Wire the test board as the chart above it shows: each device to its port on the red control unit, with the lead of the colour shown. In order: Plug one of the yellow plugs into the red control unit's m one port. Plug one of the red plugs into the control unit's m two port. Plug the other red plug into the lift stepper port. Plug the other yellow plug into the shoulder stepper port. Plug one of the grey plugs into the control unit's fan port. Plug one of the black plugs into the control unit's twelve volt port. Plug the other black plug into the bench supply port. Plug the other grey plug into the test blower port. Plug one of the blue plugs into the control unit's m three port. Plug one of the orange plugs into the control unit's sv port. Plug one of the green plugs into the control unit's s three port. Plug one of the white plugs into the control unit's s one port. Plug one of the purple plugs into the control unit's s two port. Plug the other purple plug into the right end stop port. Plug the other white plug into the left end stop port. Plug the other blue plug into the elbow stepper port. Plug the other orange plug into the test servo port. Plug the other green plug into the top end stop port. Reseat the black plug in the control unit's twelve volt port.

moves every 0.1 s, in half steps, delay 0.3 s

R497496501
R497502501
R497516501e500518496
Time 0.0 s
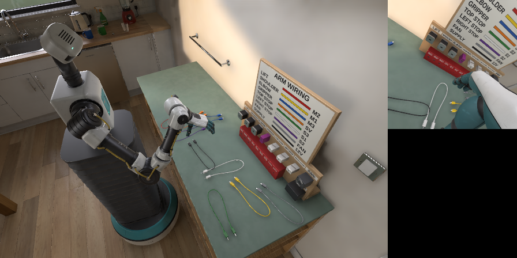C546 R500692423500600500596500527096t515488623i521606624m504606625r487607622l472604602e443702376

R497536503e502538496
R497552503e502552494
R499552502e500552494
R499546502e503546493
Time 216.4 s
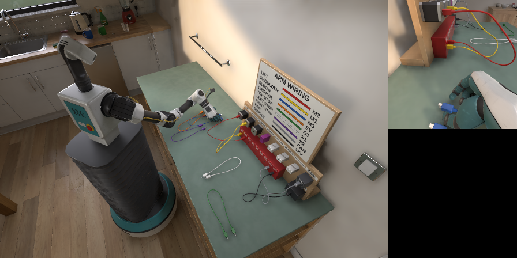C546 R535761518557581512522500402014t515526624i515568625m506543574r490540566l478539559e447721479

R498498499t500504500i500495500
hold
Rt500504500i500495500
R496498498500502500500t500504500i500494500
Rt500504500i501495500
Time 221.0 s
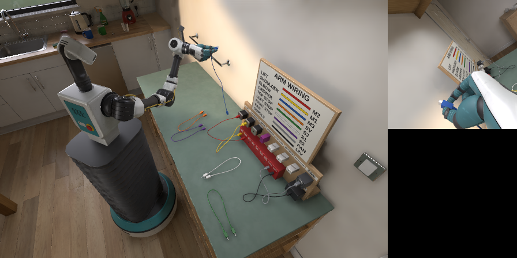C546 R524633524597512522522501402002t518534624i516556625m507546563r490543556l478542551e448691502

hold
hold
R496496498
hold
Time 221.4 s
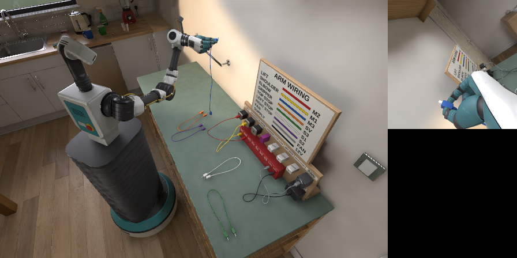C546 R524625524597511522522501402002t517534624i516557625m507546563r490543556l478542551e449687504

hold
hold
hold
hold
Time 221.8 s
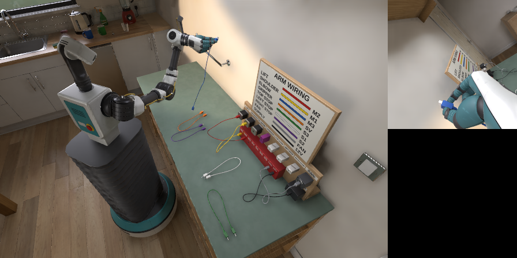C546 R524625524597511522522501402002t517534624i516557625m507546563r490543556l478542551e449687504

Rt499513496
hold
hold
hold
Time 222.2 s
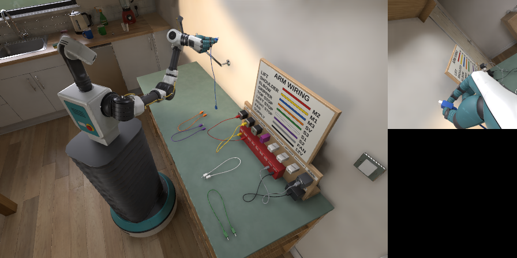C546 R524625524597511522522501402002t517534624i516557625m507546563r490543556l478542551e449687504

R487496495
R474496489
R455496479
R436496471
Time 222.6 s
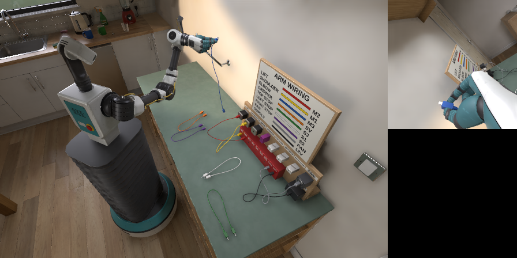C546 R524625524597511522522501402002t515534624i516557625m507546563r490543556l478542551e449687504

R422496465
R418496463t502515495i502485494
R420498464t503518494i503482493
R429498468t503521492i504479491
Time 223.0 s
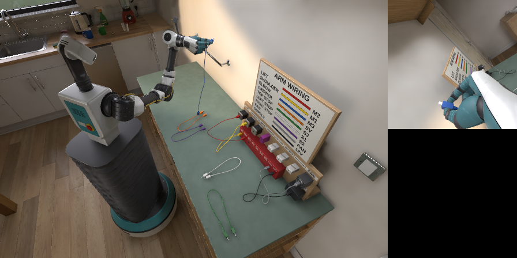C546 R512625519597511522522501402002t515534624i516557625m507546563r490543556l478542551e442691506

R447496476t503523491i504477489
R468496484t503526489i505474487
R484498491t503524490i504476488
Rt503516495i502483493m500500499
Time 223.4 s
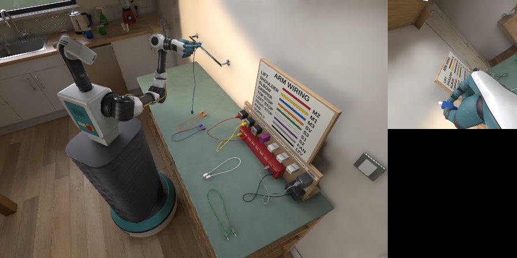C546 R498625513597511522522501402001t516534624i516556625m507546563r490543556l478542551e432695508

Rt502512496i501487495
hold
Rt502513496
Rm500500501
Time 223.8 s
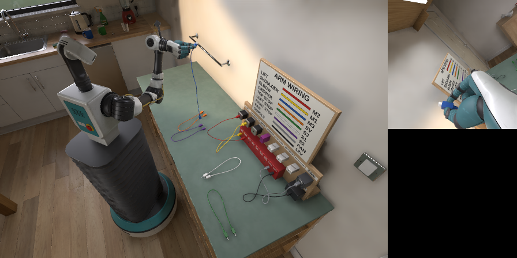C546 R496625512597511522522501402002t516534624i518556625m507546562r490543556l478542551e431695508

R496496500
hold
R494496500
hold
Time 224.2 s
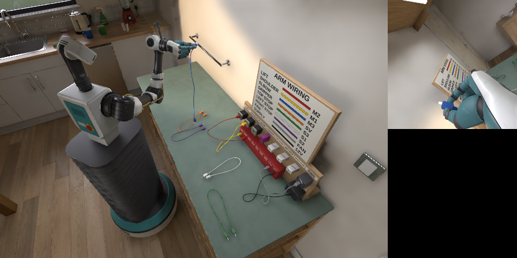C546 R496625512597511522522501402002t516533624i516556625m507546562r490543556l478542551e431695508

hold
hold
hold
B499499500
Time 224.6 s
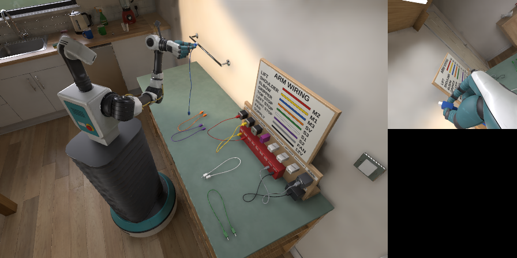C546 R496625512597511522522501402002t516533624i516556625m507546563r490543556l478542551e430695508

B495496500
B490492500
B484488500
B479484500
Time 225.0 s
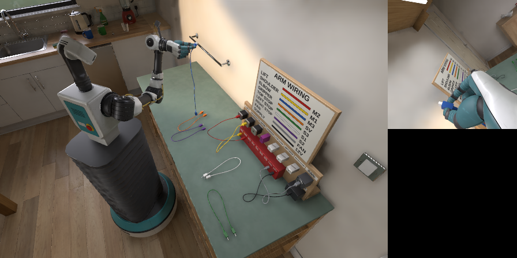C546 R496625512597511522522501402002t516533624i516556625m507546563r490543556l478542551e431695507

B475480500
B471477500
B467474500
B464471500
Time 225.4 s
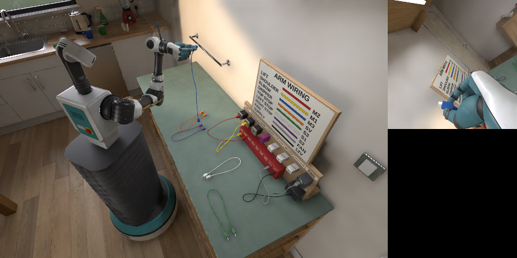C546 R497625503597511522522501402002t516533624i516556625m507546563r490543556l478542551e433695496

B462469499
B460468499
B458467500
B458467500
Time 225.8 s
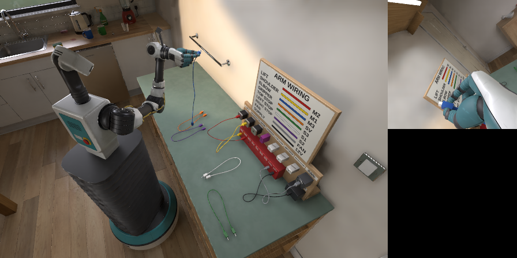C546 R502625484597511522522501402002t516533624i516556625m507546563r490543556l478542551e437695477

B459468500
B459468500
B462470500
B465472500
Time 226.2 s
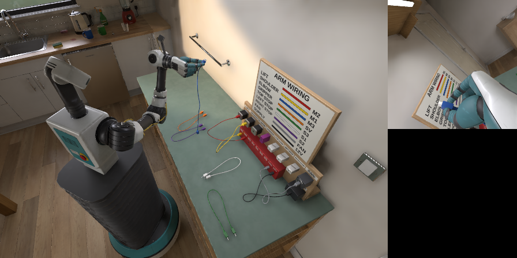C546 R506625461597511522522502402002t516533624i516556625m507546563r490543556l478542551e441695455

B468474500
B471477500
B476481500
B481485500
